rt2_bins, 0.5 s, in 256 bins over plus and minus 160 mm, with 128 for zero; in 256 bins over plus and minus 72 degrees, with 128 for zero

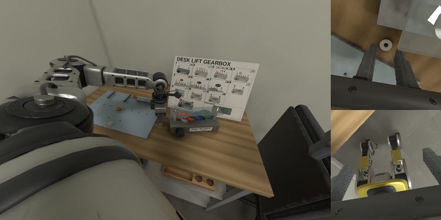R 300 -100 324, 0 0 -100, 0 -100 0, 110. L 358 352 42, -1 0 -100, -67 -74 0, 28. Base. Head 45 43. Camera 99 59 465, 52 52 -68, 71 -71 0

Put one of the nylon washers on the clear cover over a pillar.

0 128 128 128 128 128 128 0 128 128 106 128 128 128 190 128 128 128 128 128
